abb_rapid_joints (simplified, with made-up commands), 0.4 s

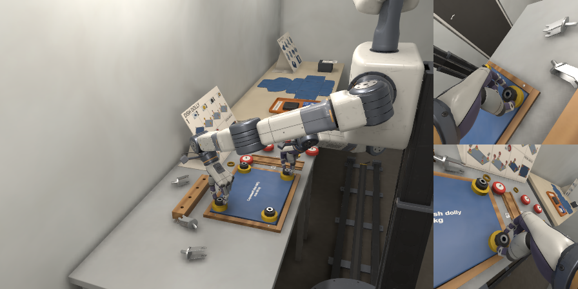R joints -8 11 -41 123 -35 -105 78, 345 -132 58, 0 1 -100, 68 -73 -1, 22, tips 16 22 124, 15 72 126, 6 45 63, -10 42 56, -22 42 51. L joints 71 11 -102 48 95 -101 -166, 535 156 57, 0 0 -100, 90 -43 0, 21, tips 17 -22 124, 16 -72 125, 7 -45 63, -11 -43 56, -22 -42 51. Torso joints 801. Base. Camera 88 1218 847, 35 -83 -44, -93 -37 -4
T_ROB_R: MoveAbsJ [-8.5,11.0,-40.7,123.0,-35.3,-105.0,77.9], v10, fine, tool0;
T_ROB_R: g_MoveTo 21.6;
T_ROB_R: Set_thumb [15.6,21.7,124.1];
T_ROB_R: Set_index [14.7,71.8,125.7];
T_ROB_R: Set_middle [6.3,44.8,63.1];
T_ROB_R: Set_ring [-9.6,42.0,55.8];
T_ROB_R: Set_little [-21.8,41.7,51.1];
T_ROB_L: MoveAbsJ [70.6,11.0,-102.1,48.3,94.7,-101.5,-166.1], v10, fine, tool0;
T_ROB_L: g_MoveTo 20.9;
T_ROB_L: Set_thumb [17.0,-22.4,124.3];
T_ROB_L: Set_index [15.9,-72.0,125.4];
T_ROB_L: Set_middle [6.7,-44.7,63.0];
T_ROB_L: Set_ring [-10.5,-43.0,56.1];
T_ROB_L: Set_little [-21.8,-41.5,50.6];
Set_torso [801.3];
Set_base [0.0,0.0,0.0];

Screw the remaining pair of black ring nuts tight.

T_ROB_R: MoveAbsJ [-6.0,34.0,-44.9,130.7,-11.4,-79.6,55.8], v300, fine, tool0;
T_ROB_R: g_MoveTo 29.2;
T_ROB_R: Set_thumb [14.5,16.7,124.1];
T_ROB_R: Set_index [14.6,78.0,124.7];
T_ROB_R: Set_middle [6.3,42.6,70.6];
T_ROB_R: Set_ring [-10.3,40.6,61.1];
T_ROB_R: Set_little [-21.8,39.7,55.1];
T_ROB_L: MoveAbsJ [66.6,19.1,-91.1,47.6,107.9,-92.5,-131.7], v150, fine, tool0;
T_ROB_L: g_MoveTo 27.0;
T_ROB_L: Set_thumb [16.0,-18.4,124.3];
T_ROB_L: Set_index [15.9,-75.2,125.4];
T_ROB_L: Set_middle [6.7,-44.2,63.6];
T_ROB_L: Set_ring [-10.3,-42.8,55.9];
T_ROB_L: Set_little [-21.2,-41.1,50.9];
Set_torso [802.2];
